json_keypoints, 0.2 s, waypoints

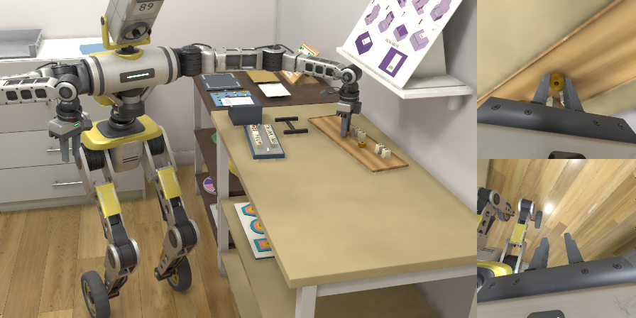R 270 -282 103, -12 -6 -99, 47 -88 0, 30. L 411 642 25, 0 0 -100, -52 85 0, 25. Base. Camera 1723 -636 792, -76 48 -44, 53 85 1
{"right": {"points": [284.2, -275.2, 221.8, 258.3, -260.4, 102.9, 282.0, -304.3, 102.8]}, "left": {"points": [411.1, 642.8, 145.4, 399.6, 661.7, 25.3, 423.1, 623.0, 25.5]}, "base": [0.0, 0.0, 0.000]}

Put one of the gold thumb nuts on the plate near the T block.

{"right": {"points": [284.3, -274.7, 221.8, 258.4, -259.9, 102.9, 282.0, -303.8, 102.7]}, "left": {"points": [396.9, 632.7, 153.7, 401.1, 657.6, 35.0, 419.9, 626.8, 34.7]}, "base": [0.0, 0.0, 0.001]}
